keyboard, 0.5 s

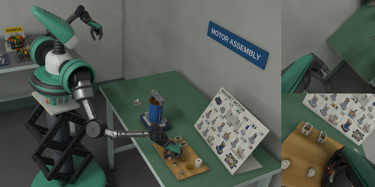R 209 1154 1167, 0 100 -1, 98 0 21, 10, tips 17 28 107, 18 63 108, 6 43 74, -10 40 66, -21 39 60. L -277 822 1970, -1 100 0, -97 -1 -26, 8, tips 15 -31 124, 15 -63 126, 7 -44 74, -10 -40 66, -22 -39 59. Base. Camera 1161, 2 54 84, 100 -3 0

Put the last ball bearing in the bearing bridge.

R> x10 thumb 1 5 -3 index 1 -3 -3 middle 0 0 -3 ring 0 0 -3 little 1 0 -3 L> x1
